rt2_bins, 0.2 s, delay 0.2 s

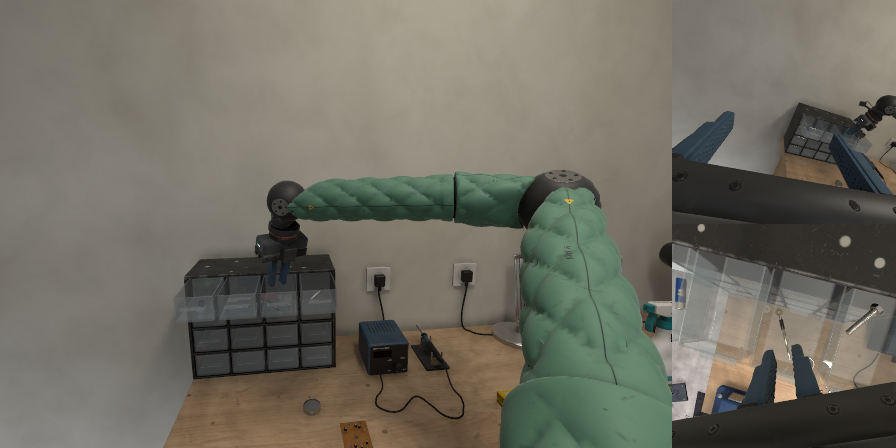R 692 -615 81, 30 -9 -95, -30 -95 0, 19. L 696 21 262, 65 -76 -7, -75 -65 11, 110. Camera 108 -87 362, 60 -78 -18, -79 -61 0

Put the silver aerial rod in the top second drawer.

0 133 126 111 128 128 128 211 128 128 128 128 128 128 0
